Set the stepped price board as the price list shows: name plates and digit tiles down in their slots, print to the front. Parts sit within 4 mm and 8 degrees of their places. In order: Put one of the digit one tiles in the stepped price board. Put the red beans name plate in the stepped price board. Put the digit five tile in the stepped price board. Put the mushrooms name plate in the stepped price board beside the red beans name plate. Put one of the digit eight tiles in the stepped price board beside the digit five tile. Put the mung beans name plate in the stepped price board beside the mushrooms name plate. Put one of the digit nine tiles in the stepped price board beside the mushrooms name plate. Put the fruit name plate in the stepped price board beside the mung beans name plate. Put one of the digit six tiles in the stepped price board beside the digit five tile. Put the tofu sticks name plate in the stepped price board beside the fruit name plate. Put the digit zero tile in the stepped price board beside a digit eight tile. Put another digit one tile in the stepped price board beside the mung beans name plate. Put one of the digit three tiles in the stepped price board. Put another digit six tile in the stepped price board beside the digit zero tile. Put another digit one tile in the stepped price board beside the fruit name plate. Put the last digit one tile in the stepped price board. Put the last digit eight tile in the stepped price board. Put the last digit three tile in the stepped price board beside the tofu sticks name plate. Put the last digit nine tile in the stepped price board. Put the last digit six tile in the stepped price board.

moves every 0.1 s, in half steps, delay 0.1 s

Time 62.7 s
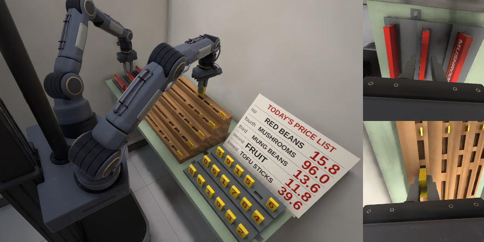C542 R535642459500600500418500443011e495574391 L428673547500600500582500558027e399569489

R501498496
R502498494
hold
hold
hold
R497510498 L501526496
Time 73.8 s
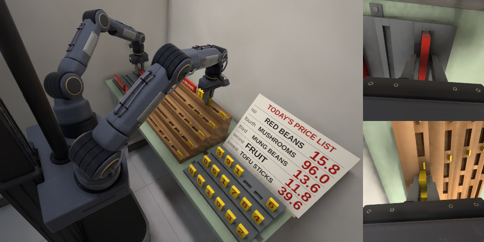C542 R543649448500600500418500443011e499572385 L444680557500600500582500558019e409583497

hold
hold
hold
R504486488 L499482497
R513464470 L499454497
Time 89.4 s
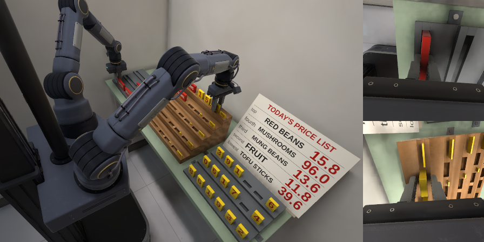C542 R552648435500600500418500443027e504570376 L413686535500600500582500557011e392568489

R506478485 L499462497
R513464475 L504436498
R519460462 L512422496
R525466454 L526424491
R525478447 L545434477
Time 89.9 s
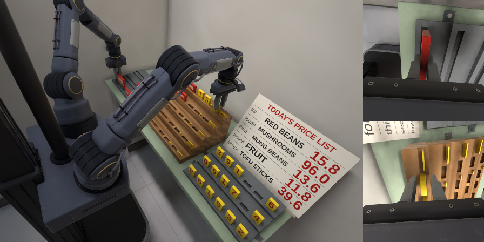C542 R555641430500600500418500443027e504567371 L415673535500600500582500557011e390561482

R521492439 L562446460
R519510430 L576456443
R517524427 L584468434
R515538425 L589476428
R514546427 L588484425
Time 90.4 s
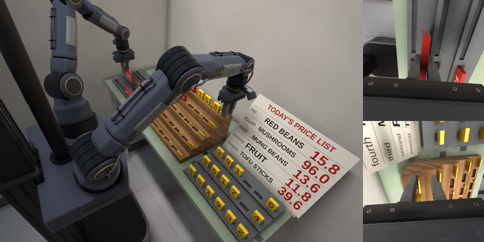C542 R560643413500600500418500443027e505563361 L433662523500600500582500557011e394555474

R511552428 L587488424
R510556429 L586492426
R510560429e509504477 L588494422
R508560432 L587494424
R505554440 L584496424
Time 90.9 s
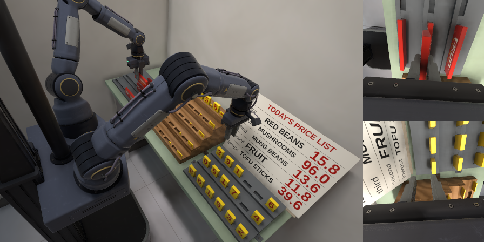C542 R564658395500600500418500442027e507564353 L457659503500600500582500557011e403554471

R504552445 L587498424
R504544456 L587498424e562506487
R503532468 L584498424
R501516481 L581498425
L578498430
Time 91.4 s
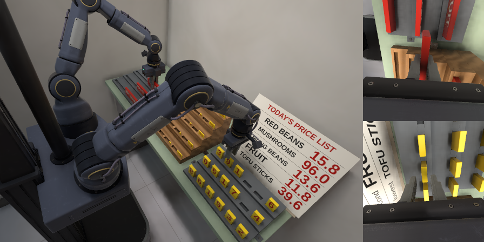C542 R565670383500600500418500443027e510566349 L479659484500600500582500557011e419556468

L565498441
L548498455
L523498477
hold
L497498501
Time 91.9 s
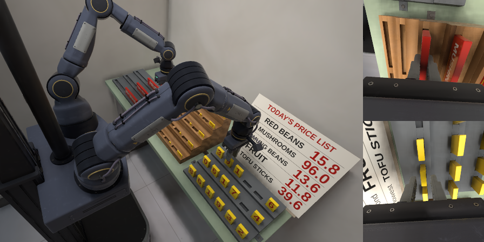C542 R565670383500600500418500443027e510566349 L492659472500600500582500557011e427558465

hold
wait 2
R497498501 L496500502
R496498502
hold
hold
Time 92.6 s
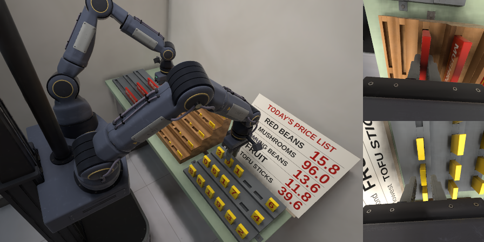C542 R565670383500600500418500443027e510566349 L492659473500600500582500557011e427558465

hold
R498528499 L498508499
R498552499 L498520499
R498552499 L498532499
R500530500 L498534499
R498514499 L498520499
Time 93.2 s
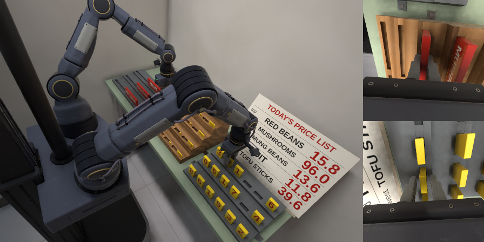C542 R565679384500600500418500443027e513570351 L492664472500600500582501557011e429560466

hold
hold
R498498499500502500473 L497500501500500500516
hold
hold
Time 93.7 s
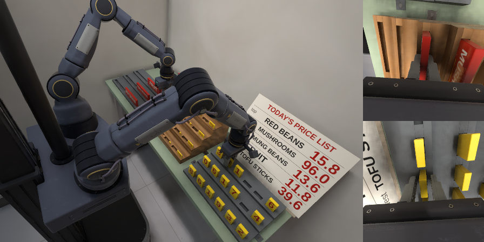C542 R565680383500600500418500443027e514571351 L492666472500600499582500557011e430560467

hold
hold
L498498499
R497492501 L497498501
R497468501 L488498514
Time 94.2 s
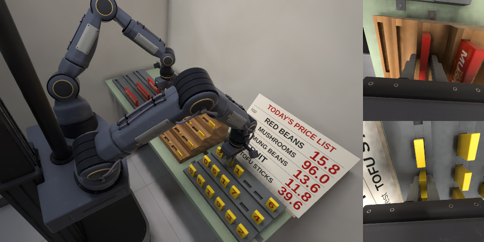C542 R565680383500600500418500443011e514571351 L492666472500600500582501557027e430560467

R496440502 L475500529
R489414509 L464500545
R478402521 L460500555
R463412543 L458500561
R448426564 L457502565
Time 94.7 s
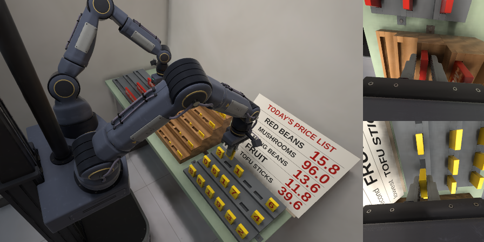C542 R562661386501600500418500443012e505561349 L485666483500600499582500557027e423560471

R439444577 L459504569
R435454586 L462504573
R436466589 L466504574
R435472594 L469504573
R438478593 L472506568
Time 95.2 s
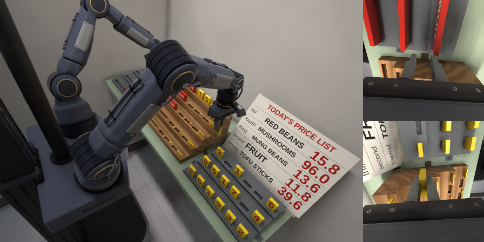C542 R547649408500600500418500443011e498557357 L475667502500600499582501557027e417562478

R440484594 L474506565
R443492597 L477506562
R448498600 L480504557
R449508601 L484504547
R453516596 L486502534
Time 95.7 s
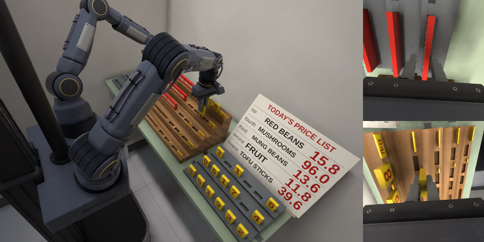C542 R532646434500600499418500443011e495560373 L470669518500600499582500557027e415567483

R460520582e487530569 L492500519
R471520560
R482512534
hold
R499498497
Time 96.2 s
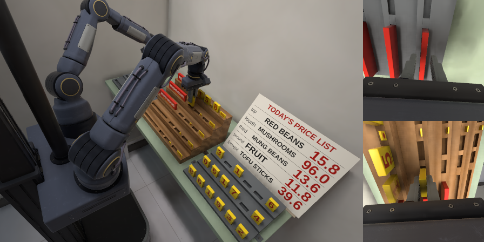C542 R524651451500600499418500443011e493565384 L468670522500600499582500557027e415567484

hold
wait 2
R501498496
R502498494 L501498496
hold
hold
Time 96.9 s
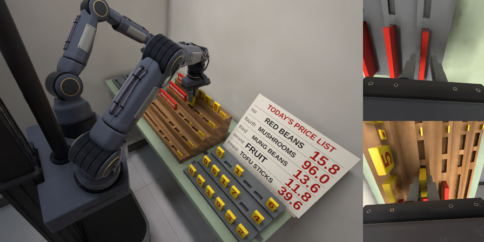C542 R524651451500600500418500443011e493565384 L468670522500600499582500557027e415567484

hold
R499508497 L499526497
R499518497 L498552496
R499530497 L498552496
R499530497 L499530497
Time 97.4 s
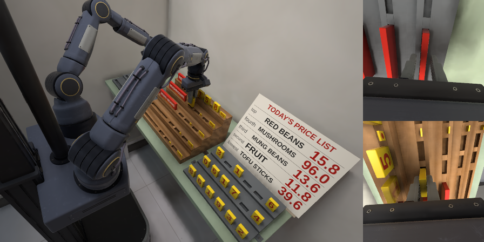C542 R524653451500600500418500443011e493566385 L468677522500600499582501557027e418571486

R499520497501498498500 L499512497
R499506497
L499498497
R499502497500500500516 L499498497500500500473
hold
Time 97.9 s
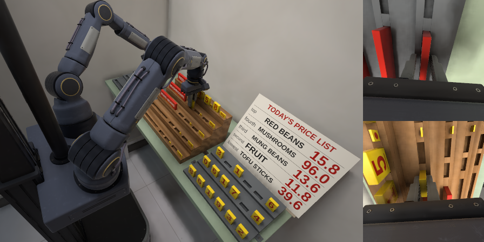C542 R524657451501600500418501443011e494567385 L468680522500600499582501557027e418572487

hold
hold
hold
hold
R500498493 L499492497
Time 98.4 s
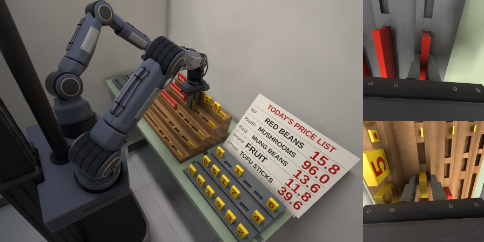C542 R525657451501600500418501443027e494567385 L468680522500600499582501557011e418572487

R513498470 L501468498
R532496444 L501440496
R547496421 L500420483
R555496409 L500414468
R562498404 L502412455
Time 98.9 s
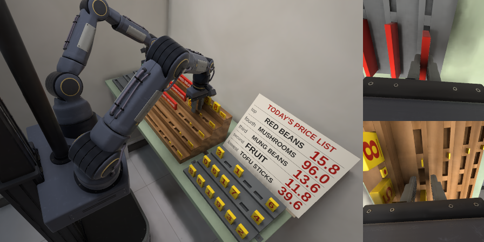C542 R533657436501600500418501443027e497563375 L469665519500600500582500557011e413564481

R563498405 L503418446
R564500404 L506430436
R566502402 L508442428
R563504405 L513464421
R563506405 L515486415
